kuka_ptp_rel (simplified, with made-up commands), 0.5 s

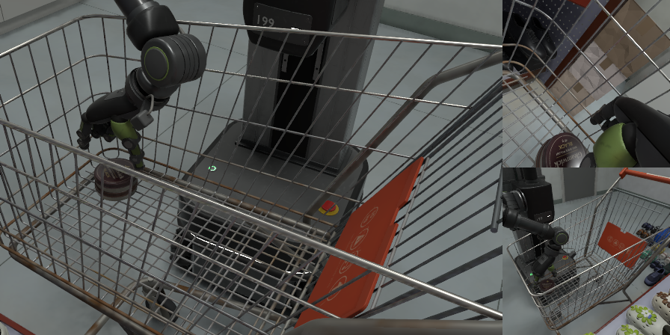R joints 122 37 45 119 89 93 -20, 399 -167 508, 0 0 -100, 3 -100 0, 58, tips 16 0 114, 17 99 109, 7 50 70, -12 46 63, -26 44 58. Torso joints 385. Camera 917 255 1017, -73 -26 -63, -39 92 8

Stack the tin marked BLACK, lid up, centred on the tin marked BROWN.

PTP_REL {A1 11.45, A2 -1.18, A3 4.41, A4 -2.81, A5 11.11, A6 7.10, A7 -7.51}
GRIP(58.5)
SET_torso({t1 1.0})
